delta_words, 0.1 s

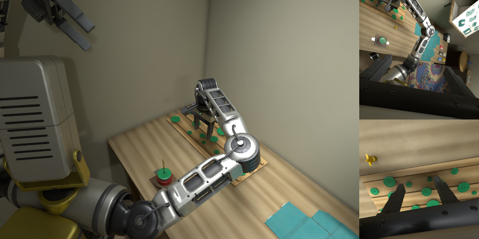R 95 629 672, 0 100 -1, -63 0 78, 63. L -203 173 486, 68 70 -19, 42 -59 -69, 110. Base. Camera 754, 0 64 77, 100 0 0

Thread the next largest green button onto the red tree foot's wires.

R right 37 down 19 away 39 tipaway 4 cw 13 tipright 6 L right 0 B500500500
